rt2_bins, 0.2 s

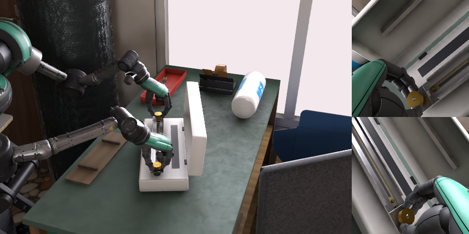R 651 -93 86, -1 -1 -100, 77 64 -1, 19, tips 13 29 124, 24 63 126, 6 62 125, -10 40 61, -21 40 56. L 600 216 87, -1 0 -100, -100 -6 1, 20, tips 16 -28 124, 24 -65 125, 6 -62 125, -10 -40 62, -21 -39 56. Base. Camera 854 -1092 847, -12 85 -50, 99 14 -1

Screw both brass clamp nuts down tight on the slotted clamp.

0 128 128 128 128 128 53 246 129 131 126 128 126 128 127 126 127 128 128 126 127 129 126 129 128 128 127 127 53 243 128 126 127 128 130 128 128 129 127 128 128 127 128 128 128 128 128 128
